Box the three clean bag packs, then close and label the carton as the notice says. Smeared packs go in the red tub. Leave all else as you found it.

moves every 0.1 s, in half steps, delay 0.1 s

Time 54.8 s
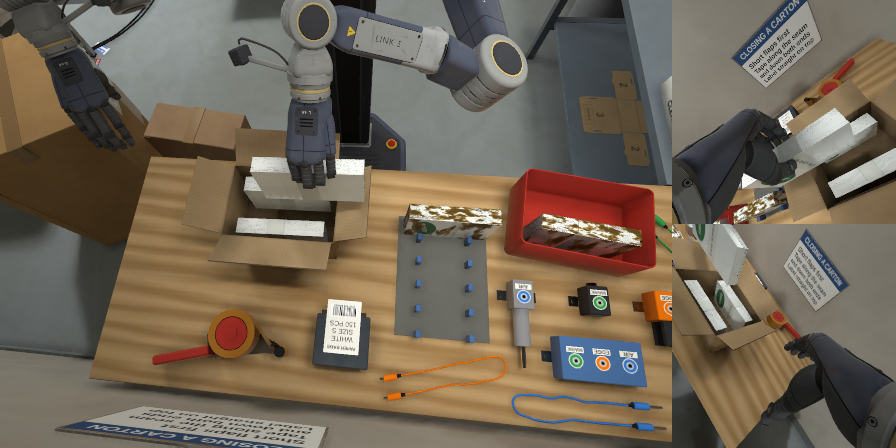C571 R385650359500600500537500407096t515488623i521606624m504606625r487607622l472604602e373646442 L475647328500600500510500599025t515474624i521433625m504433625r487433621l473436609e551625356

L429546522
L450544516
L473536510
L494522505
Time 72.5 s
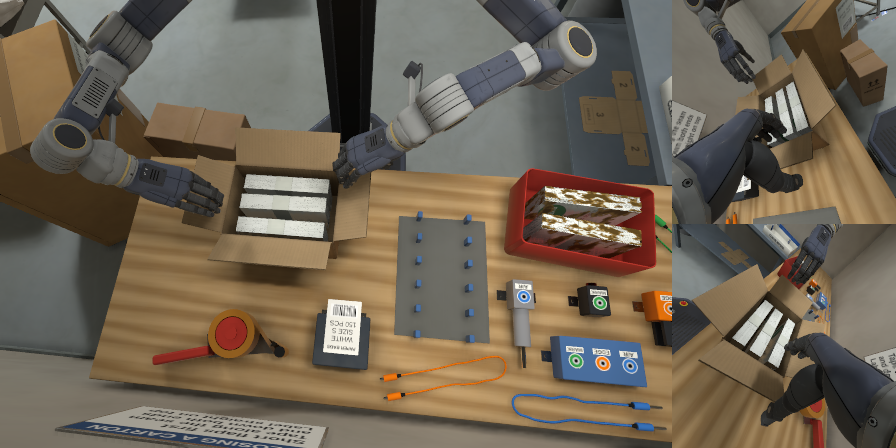C571 R415673326500600500599500490096t515488623i521606624m504606625r487607622l472604602e383642398 L505672339500600500600500508070t515496624i521411625m504410625r487410622l473410609e594642378

R501540502 L504542502
R504560502 L501560502e498526514
R511566502 L493566500500502500500e493528510
R530544500 L466540505e477516489
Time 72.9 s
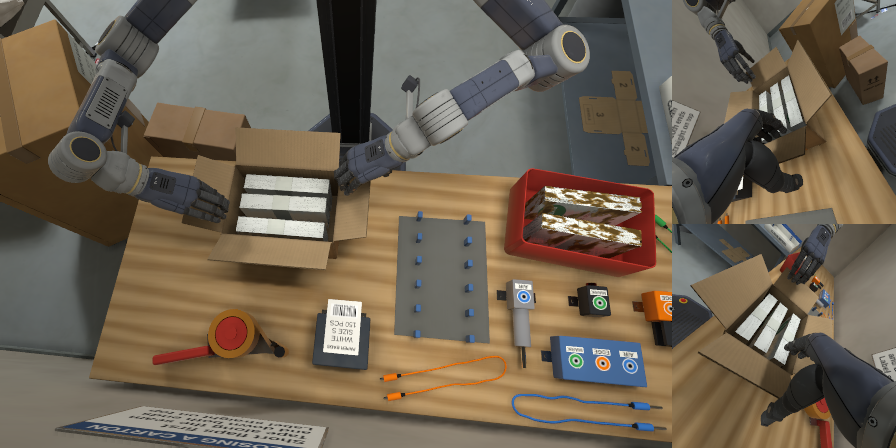C571 R415683326500600500599500490096t515488623i521606624m504606625r487607622l472604602e384646399 L505683339500600500600500508070t515496624i521411625m504410625r487410622l473410609e594646380

R548514498 L441504508
R552484497 L435472510
R553468498 L435456510
R558464498t501509503e506488481 L429464512t500496501
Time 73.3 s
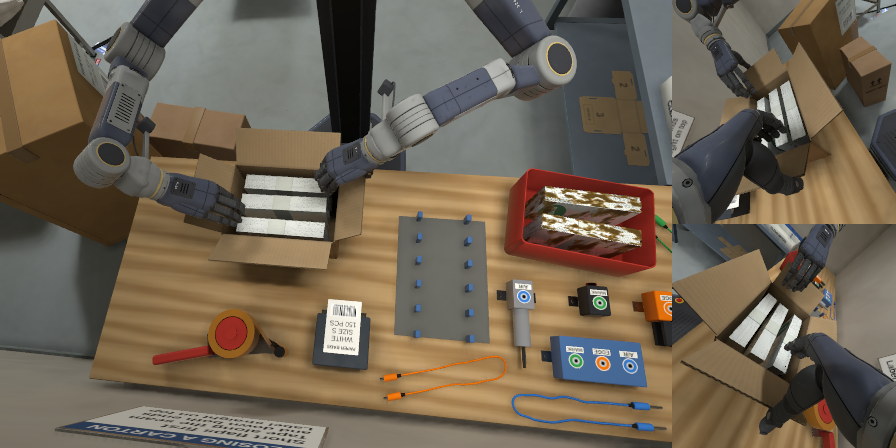C571 R424684325499600500599501490096t514480620i521606624m504606625r487607622l472604602e387649398 L493682340501600500600499507073t515499624i521411625m504410625r487410622l473410609e587647375

R561470495t501511504e509488479 L424482511t500495501
R561480495t501512504e514494478 L423502509t501495501
R562486494t501510504e516498478 L427522508t501495500
R562498497t501508503e519504479 L437540509
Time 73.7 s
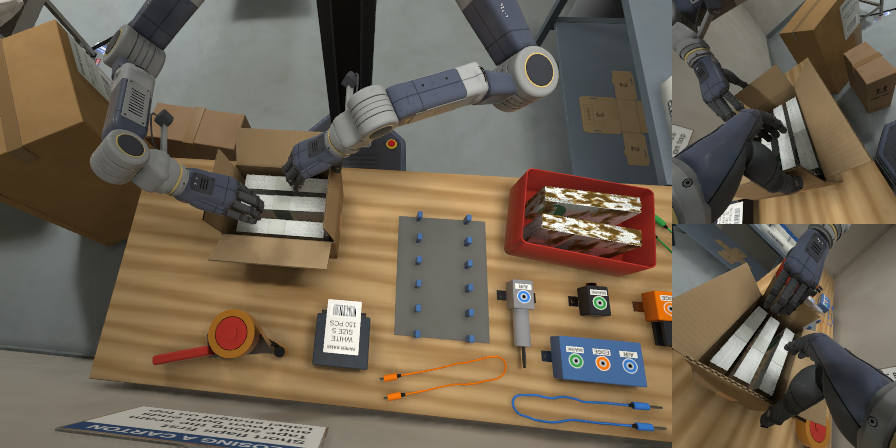C571 R436678324499600500599501490096t515488623i521606624m504606625r487607622l472604602e388647394 L477680342501600501600499507072t515498624i521411625m504410625r487410622l473410609e576643366

R562508497e521508482 L450550509t501494500
R558518498e523510484 L467546506
R555528497t500502501e522514486 L481534504t501494501
R546540499t500503501e521518492 L492520503t501493501
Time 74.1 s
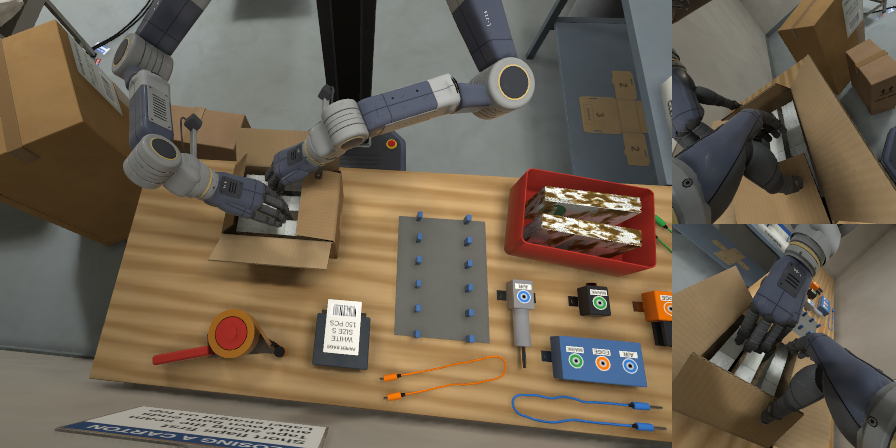C571 R448681323499600500599501490096t515489623i521606624m504606625r487607622l472604602e392648390 L467689343501600501600499507072t515498624i521411625m504410625r487410622l473410609e567646364

R536546499 L500508503t501493501
R526544498 Lt501493501
R517536500 L504498502
R511520502t500507502 L505480506
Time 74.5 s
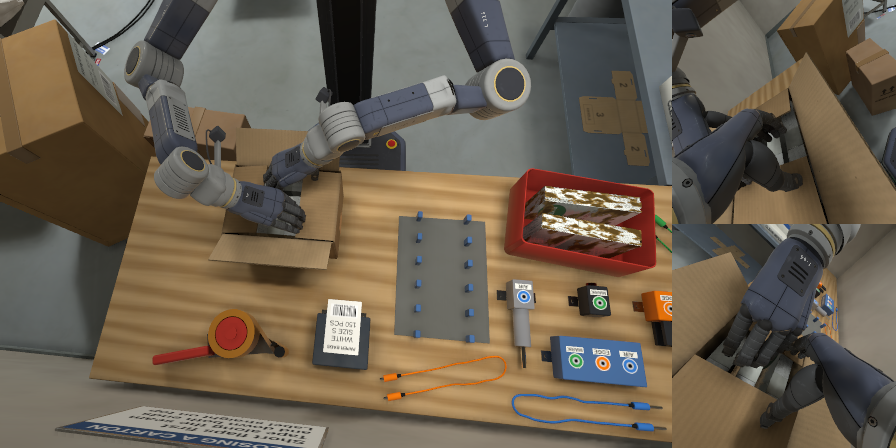C571 R455690322499600500599501490096t515486622i521606624m504606625r487607622l472604602e396652389 L466691343501600500600499507068t515494625i521411625m504410625r487410622l473410609e565647364

R504508502t500507502 L507456513t500500499
L517438530t499504499e520472493
L531434549t499505499e533472498
Rm500501500 L547448568e547486510
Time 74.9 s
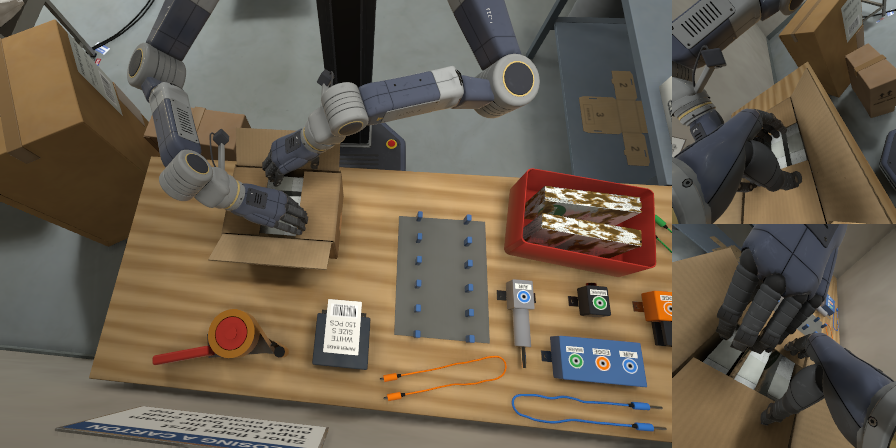C571 R456692322500600500599500490096t515489623i521606624m504606625r487607622l472604602e397653389 L469679350500600500600500507068t515494624i521411625m504410625r487410622l473410609e570642364

Rm500502500 L559468581t500502500e556498523
Rt500504501 L564478585e558502529
L563480587e558504532
Rt500503501 L557484589e551506532
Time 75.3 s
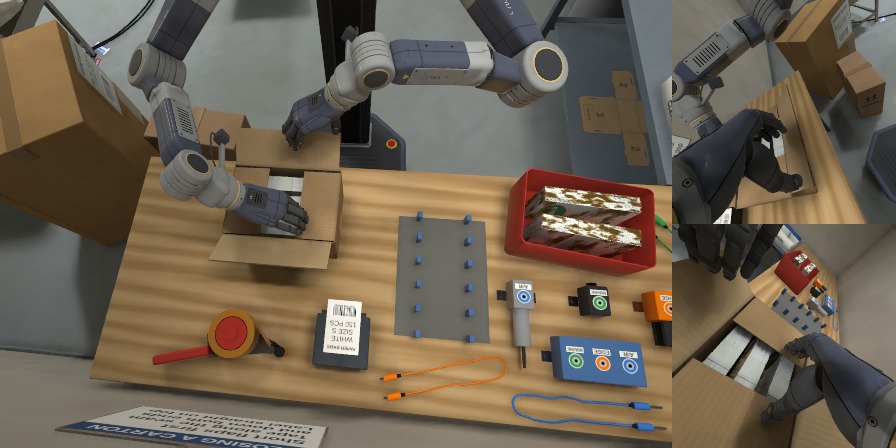C571 R456692322500600500599500490096t515489623i521606624m504606625r487607622l472604602e397653389 L482673368500600500600501507070t515496624i521411625m504410625r487410622l473410609e583643370

Rt500503501 L549494588e541510532
Rt500503501 L531524574e528522532
Rt500502501 L514554554e516534533
L503568518e511534529
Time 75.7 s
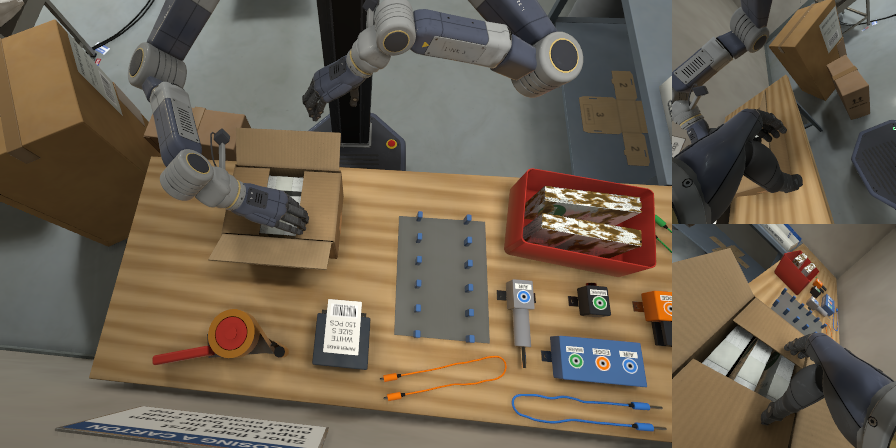C571 R456692322500600500599500490096t515489623i521606624m504606625r487607622l472604602e397653389 L489676382500600500600500507070t515496624i521411625m504410625r487410622l473410609e589645375

L497564482
L495530456
Rt500501500 L495490442
L495468435
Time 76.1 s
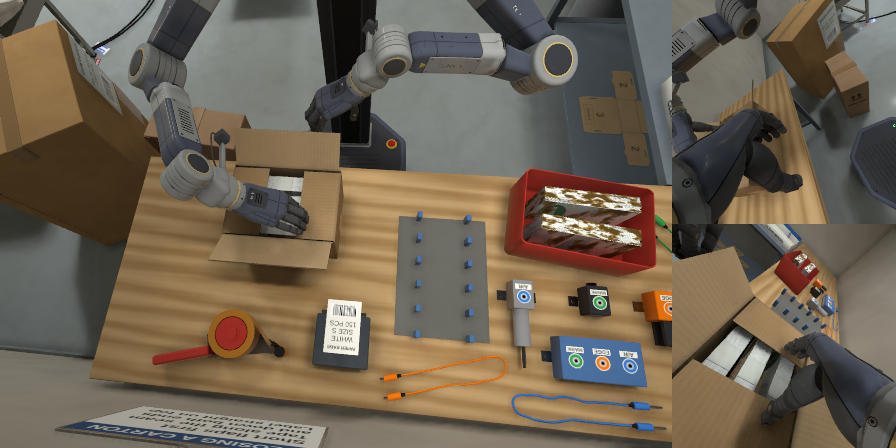C571 R456692322500600500599500490096t515489623i521606624m504606625r487607622l472604602e397653389 L488685378500600500600500506070t515496624i521411625m504410625r487410622l476410609e591650380

L493462433l496498500
L493468429l495498500
Rt501501501 L492480427l495498499e484478477
L494502430e485488483
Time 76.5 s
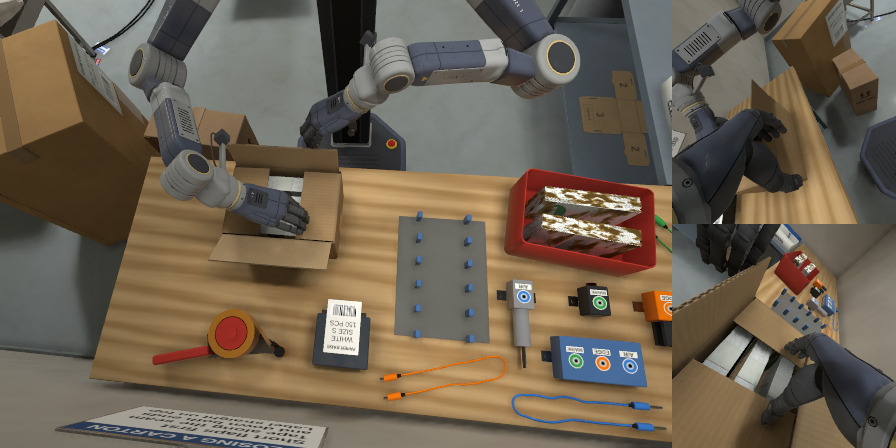C571 R456692322500600500599500490096t515489623i521606624m504607625r487607622l472604602e397653389 L487678361500600500600500506070t515496624i521411625m504410625r488410622l473409609e587644373

L493522433e486502491
L495538439l496497499e481512494
Rt501500500 L497548448
L499546464
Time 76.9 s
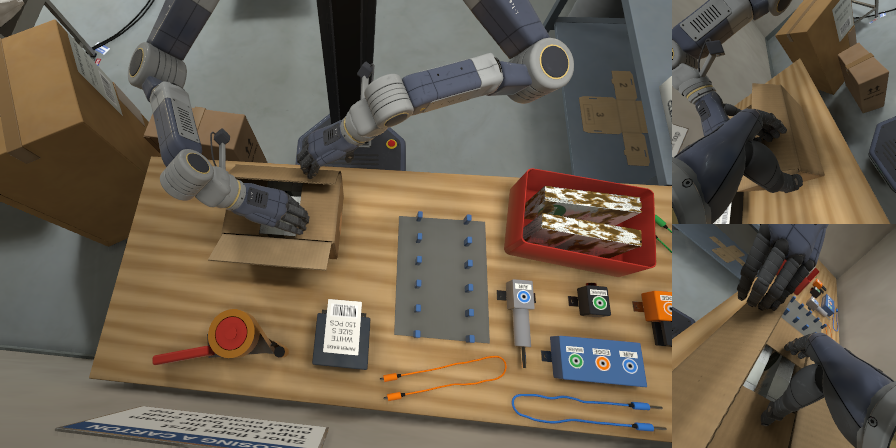C571 R456692322500600500599500490096t515488623i521606624m504607625r487607622l472604602e397653389 L485684349500600500600500506070t515496624i521411625m504410625r489411622l472410609e584645372

L501538477r498499500l500498499
L502524489499498498500l501499500
Rm500500501 Lr499499500l501499499
Lm498500501
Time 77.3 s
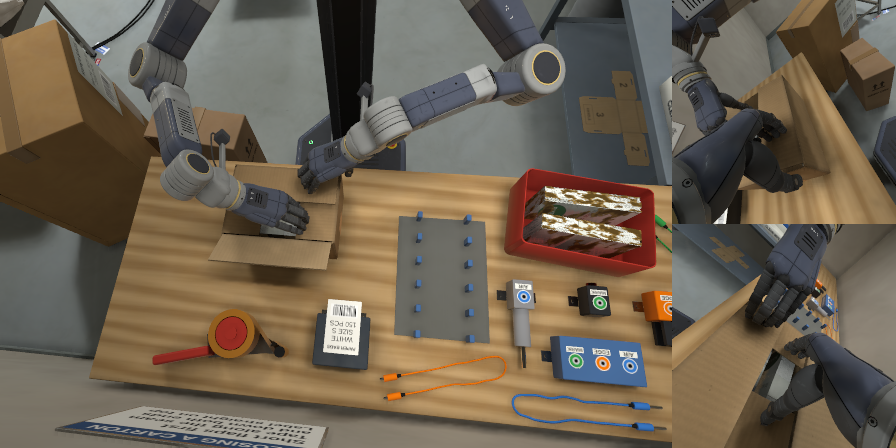C571 R456692322500600500599500490096t516488623i521606624m504607625r487607622l472604602e397654389 L485690345499600500600501506070t515496624i521411625m505411624r488410622l472409609e583648373

hold
Ll501501501
R498496501500502500500 Lm498500501
R498478497500508500500m500499500
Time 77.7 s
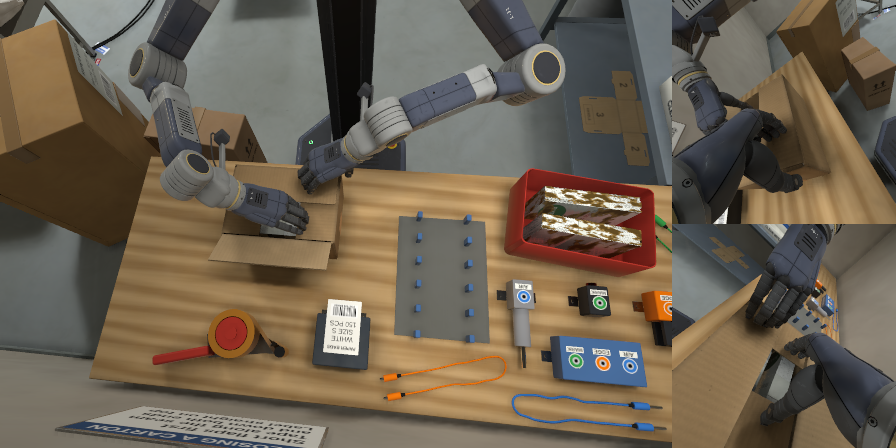C571 R456692322500600500599500490096t516488623i521606624m504607626r487607622l472604602e397654389 L485690344499600500600501507070t515496624i521411625m504411625r487410622l472409608e583648373

R493456487501516502500m500499499 Ll500499500
R478438476501524502500t499499500
R460432465500530500500e481462491 Lm499500502
R437446457500532500500m500501500e478462496
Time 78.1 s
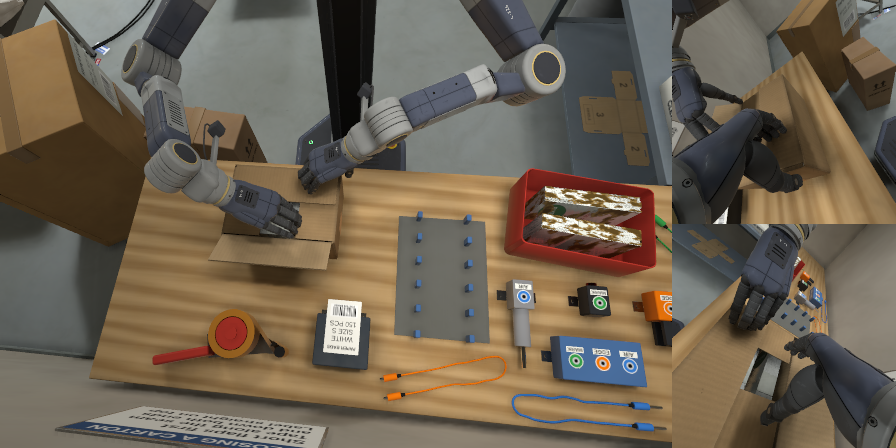C571 R451680317500600500596500473096t515487623i521606624m504606625r487607622l472604602e395648388 L485690344499600500600501507070t515496624i521411625m504410625r487410622l473409609e583648373

R419462453500534500500e482470499
R412470450500534500500e484472499
R412474447498530501500
R421480439498526501500
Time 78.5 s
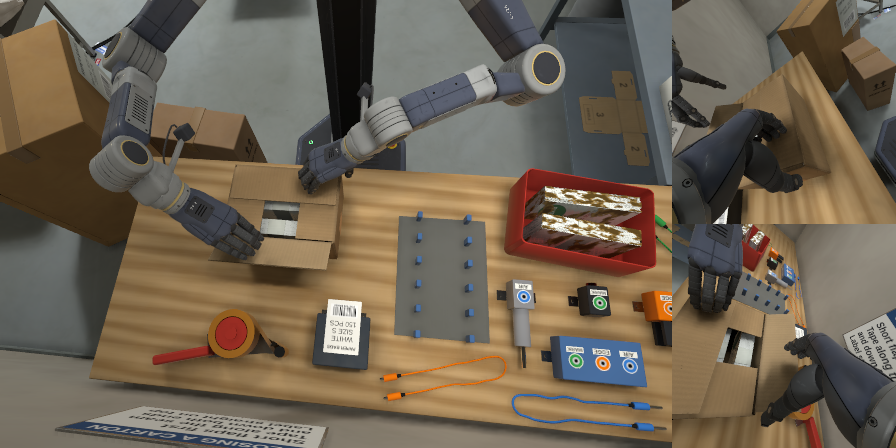C571 R435673307500600500588500452096t515487623i521606624m504607625r487607622l472604602e391643388 L485690344499600499600501507070t515496624i521411625m504411626r487410622l473409609e583649373

R437494434498522501500
R466528443 Lm499500500
R489558464 Lm500500499
R503570498500500500500
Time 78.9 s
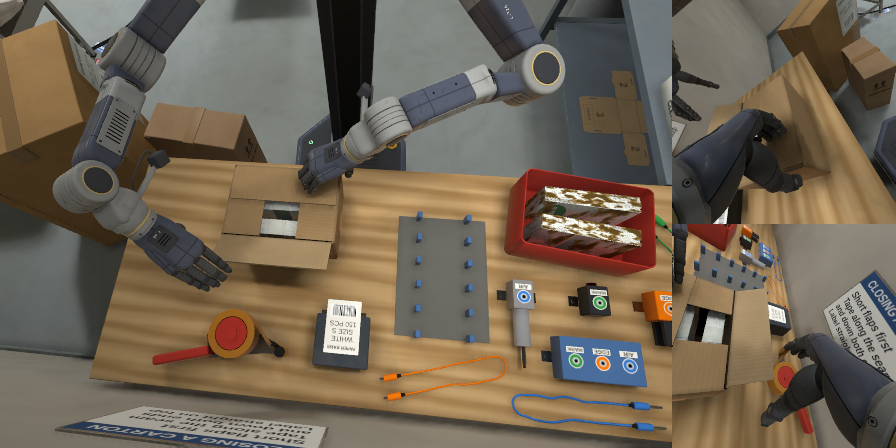C571 R424676294500600500581500441096t515487623i521606624m504607625r487607622l472604602e394638383 L485690344499600500600501507070t515496624i521411625m503411626r487410622l473409609e583649373

R506558528e490536527
R506520553 Lm500501501
R507482564
R509464567
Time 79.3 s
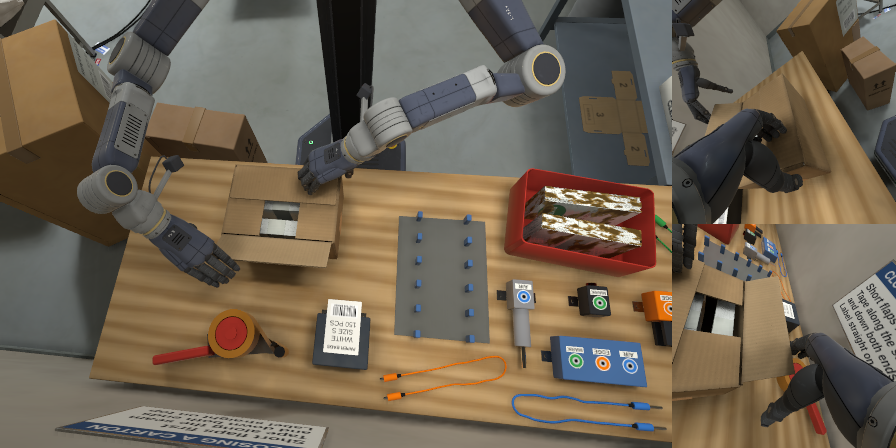C571 R424684300501600499581499441096t515487623i519608623m504607625r487607622l472604602e393645388 L485690344499600500600501507070t515496624i521411625m504411625r487410622l473409609e583648373

R512466571
R511478573i503496502e473512544 Lm499499501
R511492576i504496502e476516549
R511512576i504496502e484528553
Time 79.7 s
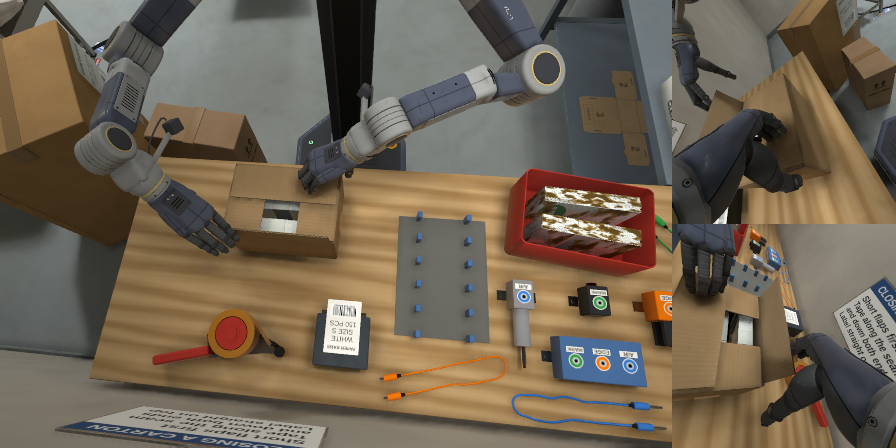C571 R426677317501600499580499441096t515488623i520607624m504607625r487607622l472604602e385649401 L485690344499600500600501507070t515496624i521411625m504411625r487410622l473409609e583648373

R510530572
R509544560
R506552550i502497501
R506550535
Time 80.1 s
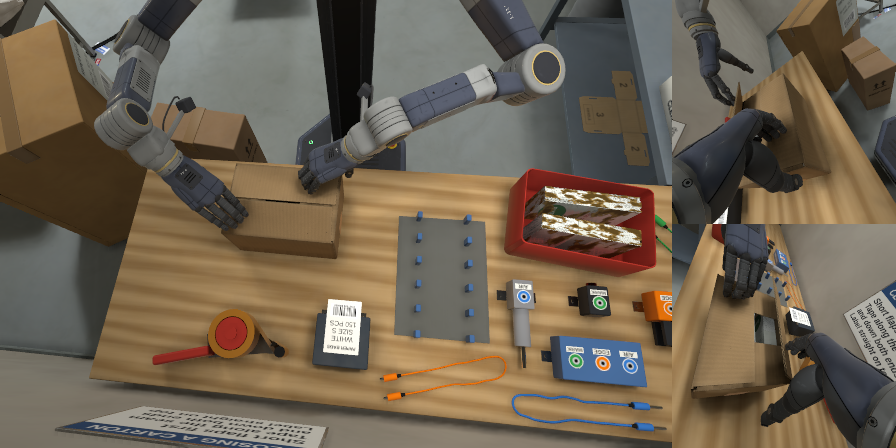C571 R427683329501600499580498441096t515488623i521607624m504607625r487607622l472604602e384656411 L485690344499600499600501507070t515496624i521411625m504411625r487410622l473409609e583648373

R504540522i502496502
R504524512i502495502 Lm500499501
R504512505502498503500
R502506503m501498501
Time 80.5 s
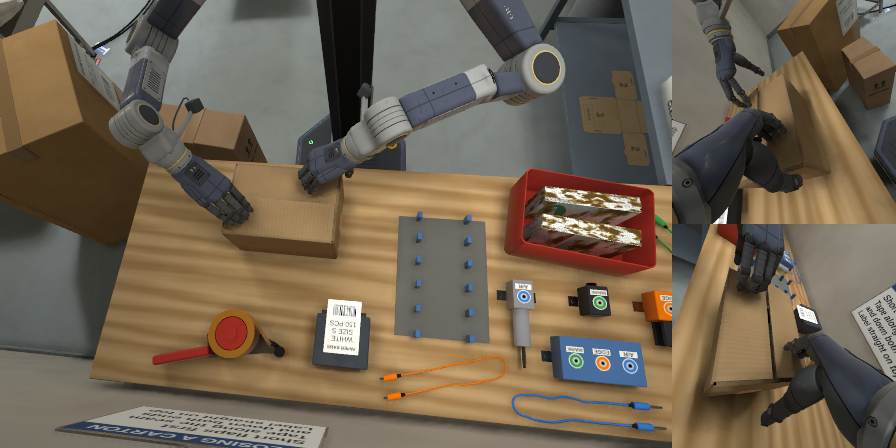C571 R428690332501600499580498441096t515488623i522605625m503607625r487607622l472604602e386662417 L485690344499600499600501507070t515496624i521411625m504411625r487410622l473409609e583648373

Rm502498501
R501500502t500509501i499493501m501493500r500495500l500497502 L501500504t500505500i500495500m499494501r500496500l499495498
R499486496t500516502i499488501m501487501r500488500l500491505 L501484512t500513500i500487500m499484500r500489500l500492497
R499466488t500515501i499487500m501487500r500488500e488470474 L501462519t500515499i500485499m499477500r500485500l499488495
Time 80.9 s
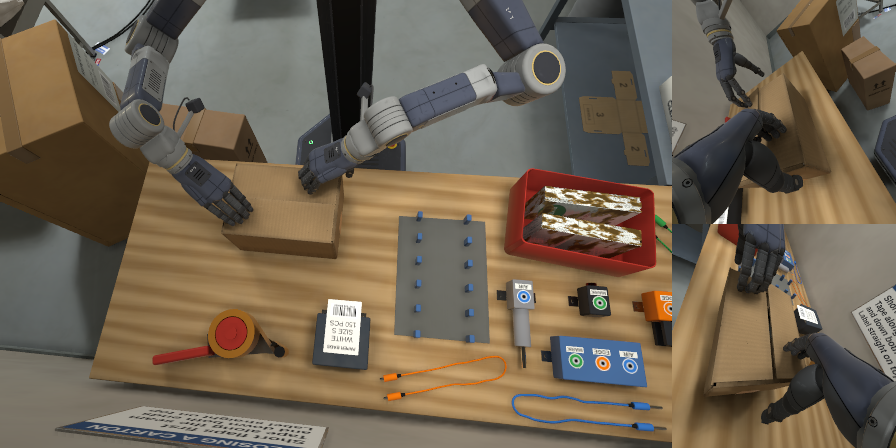C571 R428688332501600499581499441089t515496624i522600625m504601625r488601622l472601604e385661416 L485689345499600499600501507081t515502625i521404626m504406626r487405622l473406607e583648372

R497442482t500512500i499487500m500488500r500488500l501491504e483456463 L503440525m500479498l499490495
R495426484t500510500i500487500m500488500r500488500l501490503e483452460 L502426523502498499500m500490498r500494499
R493418497501502502500t500505500i500494500m500490500r500490500l500490502e483456473 L495424511502492499500m501502500
R489418518500504500500t500503500i500495500m500495500r500495500l500495501e483464493 L489432491500484500500m501506501r500499500l500498499
